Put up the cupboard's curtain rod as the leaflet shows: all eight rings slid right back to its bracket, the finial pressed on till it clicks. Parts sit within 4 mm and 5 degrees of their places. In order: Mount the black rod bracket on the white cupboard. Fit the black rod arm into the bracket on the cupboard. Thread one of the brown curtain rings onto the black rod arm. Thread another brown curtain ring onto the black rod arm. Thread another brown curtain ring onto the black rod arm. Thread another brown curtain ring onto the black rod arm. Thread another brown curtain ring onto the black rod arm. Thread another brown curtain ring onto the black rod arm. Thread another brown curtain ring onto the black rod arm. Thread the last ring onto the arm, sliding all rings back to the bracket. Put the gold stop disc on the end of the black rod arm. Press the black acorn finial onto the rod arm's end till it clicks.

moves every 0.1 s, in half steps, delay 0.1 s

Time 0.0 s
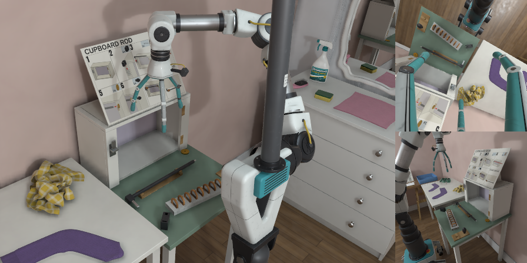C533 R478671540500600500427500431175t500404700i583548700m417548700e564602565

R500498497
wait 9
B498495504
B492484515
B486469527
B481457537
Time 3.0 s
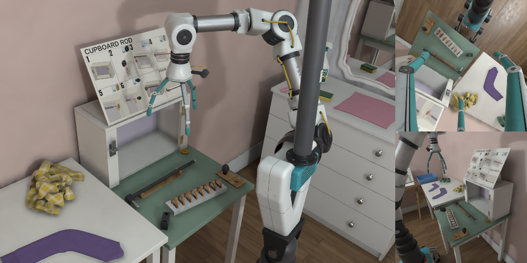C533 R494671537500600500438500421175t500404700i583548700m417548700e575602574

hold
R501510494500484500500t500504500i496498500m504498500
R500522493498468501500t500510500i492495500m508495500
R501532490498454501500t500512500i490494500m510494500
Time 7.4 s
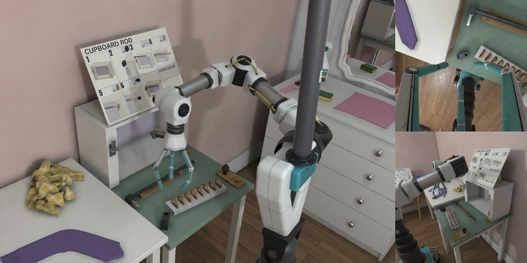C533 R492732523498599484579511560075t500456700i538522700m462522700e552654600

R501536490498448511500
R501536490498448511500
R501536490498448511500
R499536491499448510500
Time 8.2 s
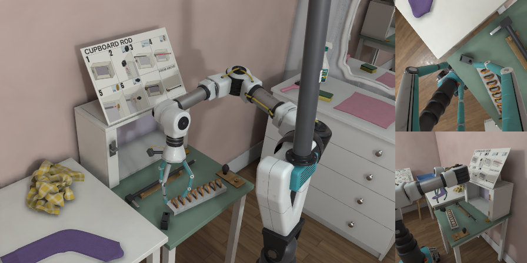C533 R491744520498598481534519592075t500456700i538522700m462522700e550665602

hold
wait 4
R501496494
hold
hold
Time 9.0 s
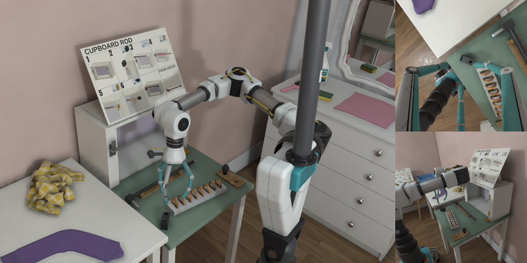C533 R491745520498598480531519593075t500456700i538522700m462522700e550666602

hold
hold
R501510497499484503500
R499522496497468507500e503518505
R499530496497454509500
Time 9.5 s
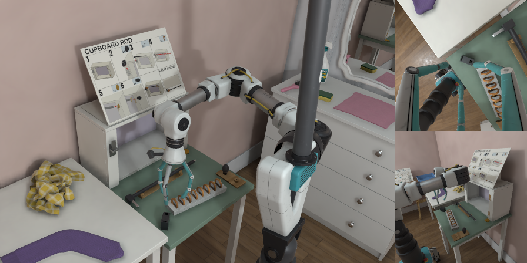C533 R492745520498598480530519593075t500456700i538522700m462522700e550666602

R499534496498450511500
R501532494499448513500
R502532496499448513500
R501532497499448513500
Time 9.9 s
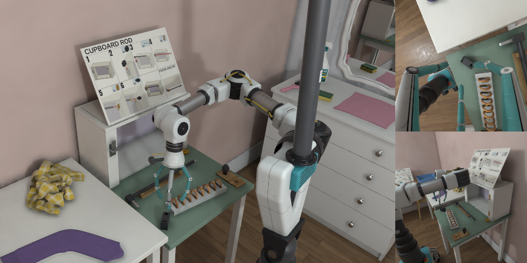C533 R491750519498598478504522598075t500456700i538522700m462522700e550670602

R501532497499450513500
R501532497499450513500
R501530497499452513500
R501522497498464508500
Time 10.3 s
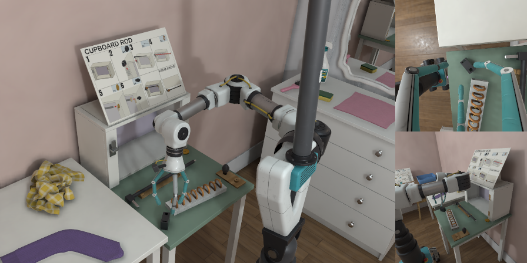C533 R491755519497597477476522594075t500456700i538522700m462522700e550675603

hold
hold
hold
hold
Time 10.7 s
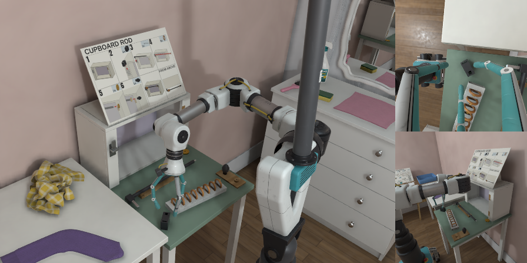C533 R491758519497597476460521589075t500456700i538522700m462522700e551678603

hold
Rt500513501i499500500m513492501
Rt500510502m510494502
Rt500511502m511494502
Rt500512500m512493500
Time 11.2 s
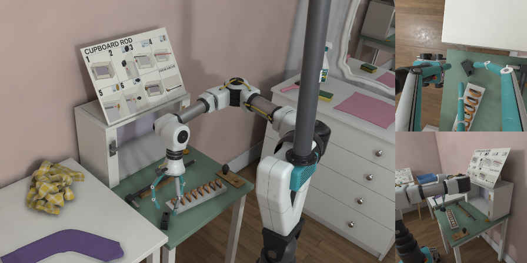C533 R491758519497597476460521589061t500466701i537522700m472516701e551678603

Rt500514499m513492499
Rt500514499m514492499
Rt500514499m512493498
Rt500511499
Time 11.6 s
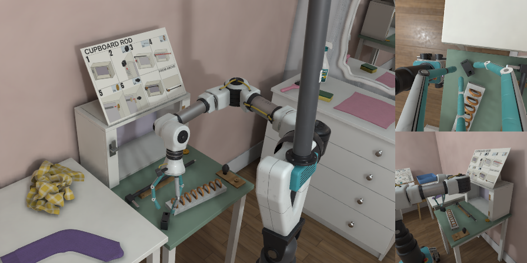C533 R491758519497597476460521589038t500482701i537522700m486508701e551678603

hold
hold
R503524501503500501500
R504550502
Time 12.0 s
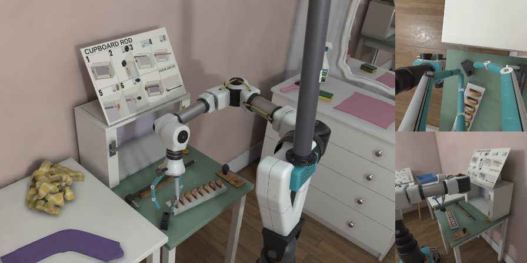C533 R491758519497597476460521589026t500493700i537522700m494503699e551678603

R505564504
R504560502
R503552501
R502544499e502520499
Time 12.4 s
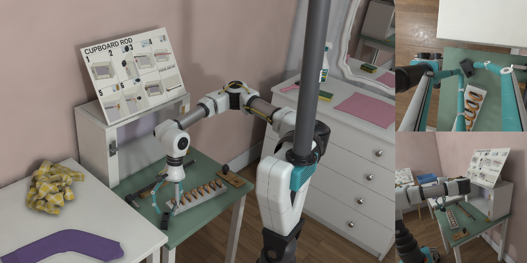C533 R492766520497597477460520589026t500493700i537522700m494503699e551682603

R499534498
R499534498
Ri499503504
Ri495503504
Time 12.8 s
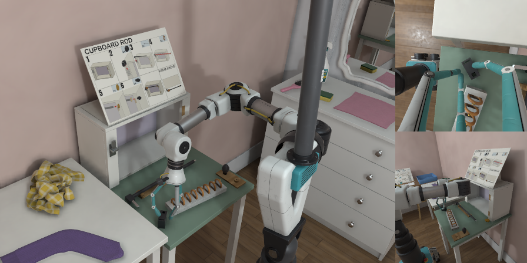C533 R491769520494597477460519590023t500493700i535518696m494503699e551683604

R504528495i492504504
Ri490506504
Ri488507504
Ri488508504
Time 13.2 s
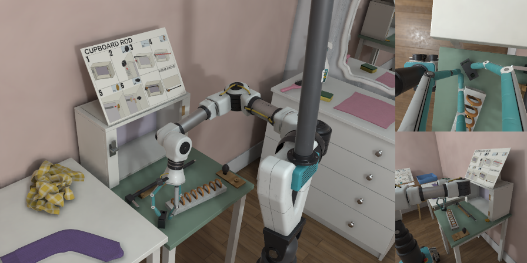C533 R490770520492597477460519590021t500493700i532516696m494503699e551683604

R509524496i488509503
R509506499i489510503
R507486500i490510503
R499476506501498490500i492509503
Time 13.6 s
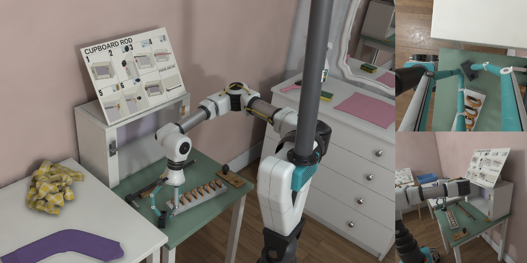C533 R490769520493597477459519590020t500493700i530518696m494503699e551683603

R489474512500496493500i496509503
R487478509i510503503
Ri514496501
R497492499499498498500i509494499
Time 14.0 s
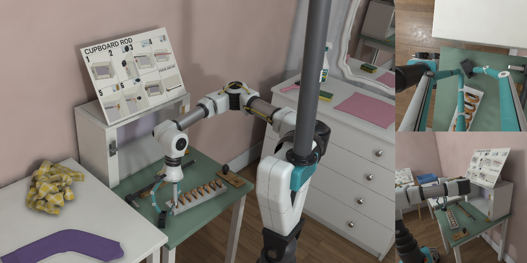C533 R489766522496597477459520589023t500493700i528528701m494503699e551682603

hold
hold
R501498497
R501500497
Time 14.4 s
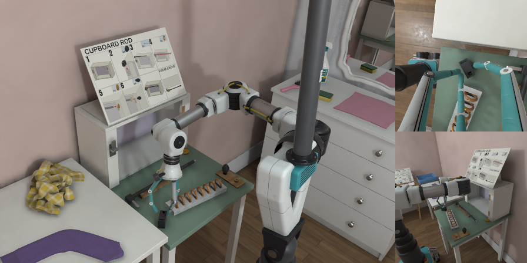C533 R489765522497597476458521588025t500493700i536522700m494503699e551682603

R501514497
R502528499502502499500
R502538499i500499500
R502540499
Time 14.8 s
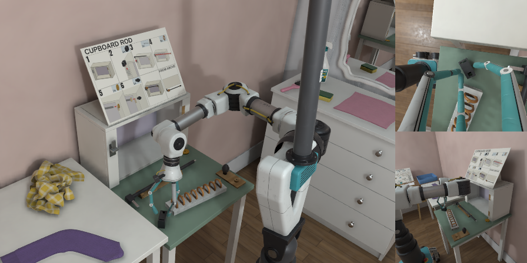C533 R489768522498597476459521589025t500493700i536522700m494503699e551683603

R501532497
R498522497
hold
R498504497
